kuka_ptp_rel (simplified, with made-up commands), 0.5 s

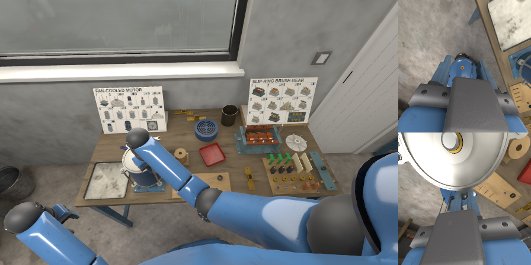R joints -39 28 83 0 -111 4, 476 111 252, 0 0 -100, 58 -82 0, 14. L joints 42 -6 122 0 -107 0, 333 442 224, 13 12 -98, 67 -75 0, 58. Torso joints 835. Base. Head -13 53. Camera 103 -16 953, 59 -13 -80, -22 -98 0

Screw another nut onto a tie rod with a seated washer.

R: PTP_REL {A1 0.02, A2 0.05, A3 0.01, A4 0.00, A5 -0.05, A6 -0.02}
R: GRIP(26.3)
